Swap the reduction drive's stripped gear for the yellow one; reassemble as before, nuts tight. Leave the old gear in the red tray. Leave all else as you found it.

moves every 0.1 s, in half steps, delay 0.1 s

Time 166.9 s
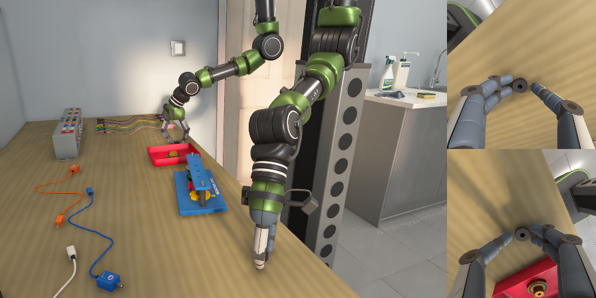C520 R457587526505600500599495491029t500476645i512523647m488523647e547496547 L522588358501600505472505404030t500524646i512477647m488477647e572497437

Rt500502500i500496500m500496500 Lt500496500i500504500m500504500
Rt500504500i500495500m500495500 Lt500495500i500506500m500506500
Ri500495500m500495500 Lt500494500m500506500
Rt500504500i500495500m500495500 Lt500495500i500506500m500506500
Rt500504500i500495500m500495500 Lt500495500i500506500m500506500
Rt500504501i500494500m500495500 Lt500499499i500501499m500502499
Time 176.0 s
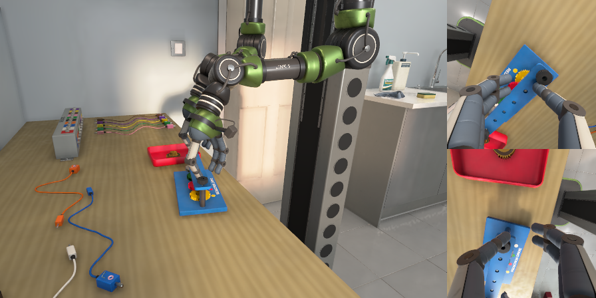C520 R486569458504600503581495559033t500474645i512524647m488525647e532497544 L495569411504600504434505425033t500526646i512476647m488475647e586496444

R532498488500460500500t500501500 L534498494500460500500t500499500
R521500474500464500500t500499501 L525500479500460500500t500501500
R503502464500476500500t500498501 L509502467500460500500t500502500
R489504462 L494504464500460500500
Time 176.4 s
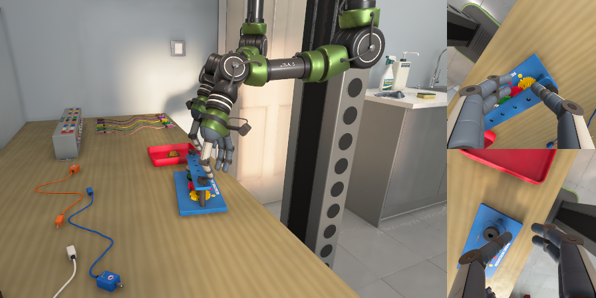C520 R491569456503600504565495576032t500475645i512524647m488525647e532497546 L500569409502600505454505411032t500524645i512476647m488475647e588496444

R477504465 L482504467498460499500t500501500
R471502473500498500500 L476502471498462499500
R464502483t500494501 L468500479498462499500
R460502495500500500500t500491502 L463500485500462500500t500503501
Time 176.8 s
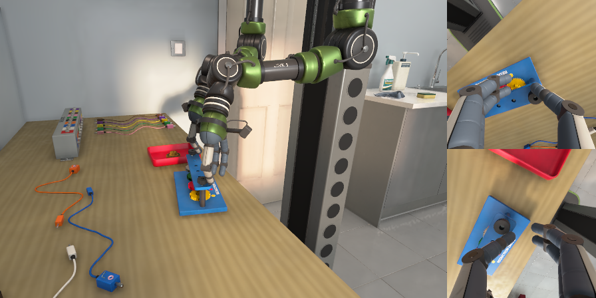C520 R489569451503600504563495577025t500482644i512524647m488525647e531497541 L498570405501600505471505404031t500524645i512476647m488475647e584497443

R456502508t500489502 L459500494500462500500
R464502521t500492501 L455498501500462500500
R475502530 L457498511500462500500
R488500536t500501500 L465496519500460500500
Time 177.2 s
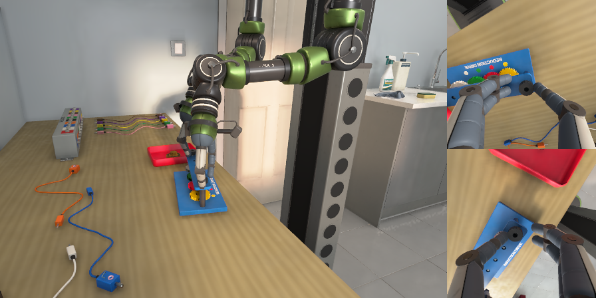C520 R482570451503600504563495577038t500469646i512524647m488525647e529497539 L492570403501600505492505400036t500528646i512476647m488475647e576497441

R501496536 L473496525500460500500t500498500
R511496534t500504500 L480496528500460500500t500497499
R522496528t500505499 L488496532500462500500t500495499
R530496525t500507499 L496496533500462500500
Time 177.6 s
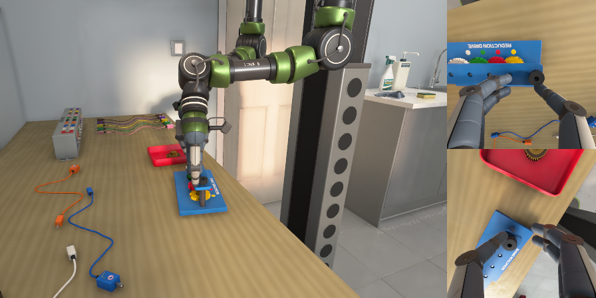C520 R482569457503600504564495577040t500468647i512524647m488525647e532497543 L486570406499600505516505401037t500529646i512476647m488475647e567497439

R540496514t500508499 L506496534500460500500t500494499
R547496502t500510498 L517496530500460500500
R542496480 L527498517500460500500t500497499
R530498468t500503499 L530500503500460500500t500500499
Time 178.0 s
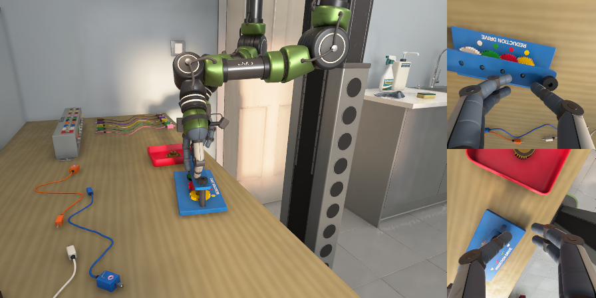C520 R488569458503600504564495577030t500477645i512524647m488525647e533497547 L487569411498600504536505407031t500523645i512476647m488475647e566497439

R511502461t500499500 L526502488501460498500t500502500
R498504462t500497501 L520504481501460498500
R484504468 L514504474501460498500t500504502
R476502476t500493502 L511502467500462500500t500507502
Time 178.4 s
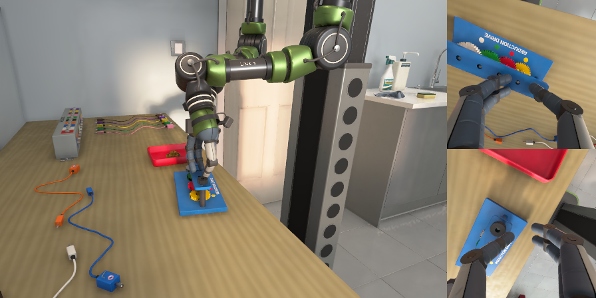C520 R489569453503600504564495577025t500482644i512524647m488525647e531497542 L491569409497600504556505417027t500520644i512476647m488475647e566497439

R467502485t500490503 L500502462500462500500t500509503
R460502490t500486503 L493502459500464500500t500508502
R453500487499492502500t500482504 L494502460500472500500t500505501
R449500485499486502500t500479504 L502502463500480500500
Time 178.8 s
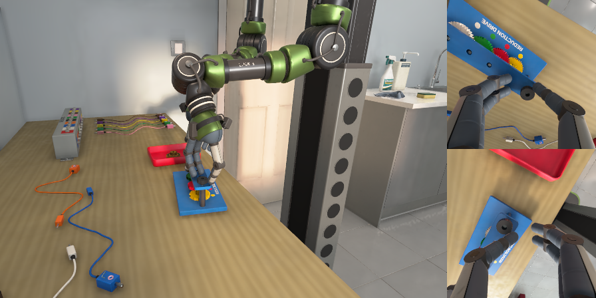C520 R486569450504600504562495578025t500482644i512524647m488525647e530497539 L492570403496600503571505429036t500528646i512476647m488475647e562496437

R460502492t500481503 L505500476t500498499
R479502497500492500500t500493501 Lt500497499
Rt500505500
Rt500509499
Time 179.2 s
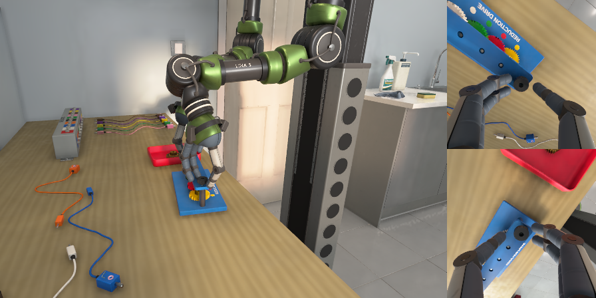C520 R480570449503600504558495581041t500466647i512524647m488525647e528497536 L491570400496600503574505433034t500527646i512476647m488475647e562496437

Lt500499500
hold
hold
hold
